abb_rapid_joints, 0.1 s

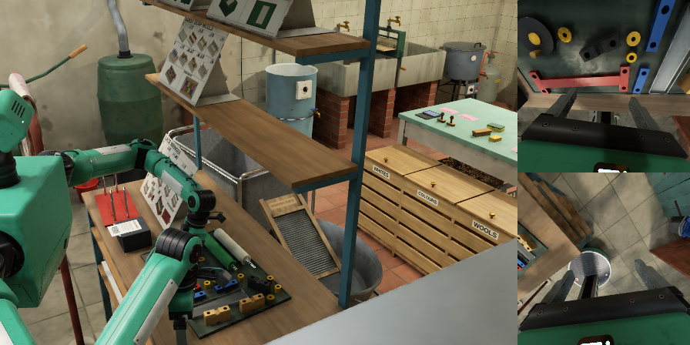R joints 71 53 -52 116 -91 115 -120, 506 -279 1186, 0 0 -100, 0 -100 0, 110. L joints 66 59 -81 113 89 -89 71, 457 276 980, -26 -8 -96, 31 -95 0, 94. Torso joints 751. Base. Camera 621 -1097 1957, 5 90 -44, 100 -5 0
T_ROB_R: MoveAbsJ [70.6,52.6,-51.7,116.4,-90.9,115.2,-120.4], vmax, fine, tool0;
T_ROB_R: g_MoveTo 110.0;
T_ROB_L: MoveAbsJ [66.1,58.6,-80.8,113.1,89.3,-89.5,71.4], vmax, fine, tool0;
T_ROB_L: g_MoveTo 94.0;
Set_torso [751.1];
Set_base [0.0,0.0,0.0];

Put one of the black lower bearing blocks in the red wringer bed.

T_ROB_L: MoveAbsJ [64.0,59.9,-78.4,105.0,96.1,-87.1,77.6], vmax, fine, tool0;
